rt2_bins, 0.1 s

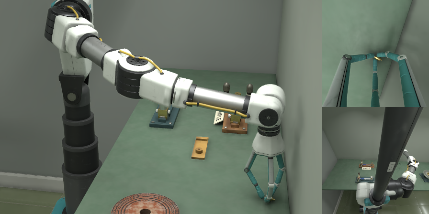R 659 -509 11, 5 0 -100, 90 -43 4, 10, tips 0 -11 198, 11 5 199, -11 5 199. Base. Camera 449 -1691 795, -7 91 -40, 100 7 -1

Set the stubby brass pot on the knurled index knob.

0 127 129 132 128 128 128 255 128 128 128 128 128 128 128 128 128 128 128 128
